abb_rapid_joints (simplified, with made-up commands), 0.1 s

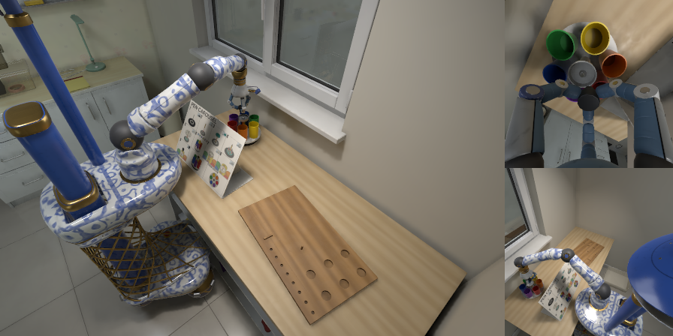R joints 16 59 52 67 -45 73 -155, 639 99 929, 1 0 -100, -99 -15 -1, 24, tips 0 -20 132, 18 9 131, -16 9 131. Torso joints 536. Base. Camera -62 -865 1675, 45 55 -70, 78 -63 0
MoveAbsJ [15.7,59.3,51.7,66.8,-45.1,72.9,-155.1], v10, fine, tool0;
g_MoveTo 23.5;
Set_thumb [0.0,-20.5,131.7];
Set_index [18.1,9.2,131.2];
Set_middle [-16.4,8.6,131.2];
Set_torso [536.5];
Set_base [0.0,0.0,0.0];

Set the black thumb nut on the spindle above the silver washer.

MoveAbsJ [14.0,60.7,51.6,65.2,-45.8,73.1,-157.4], v100, fine, tool0;
g_MoveTo 8.4;
Set_thumb [0.0,-11.5,126.7];
Set_index [4.1,1.7,122.2];
Set_middle [-3.5,1.5,122.2];
Set_base [0.0,0.1,0.0];
